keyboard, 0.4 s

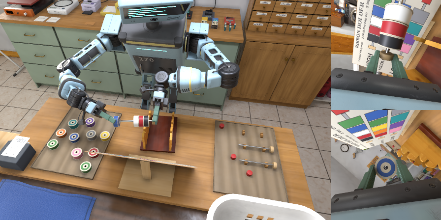R -233 749 635, 86 29 -42, 0 82 57, 50. L -49 749 638, -17 40 -90, -1 91 41, 30. Base. Camera 955, 0 73 68, 100 0 0

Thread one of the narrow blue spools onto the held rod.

R> x10 L> a3 w1 x30
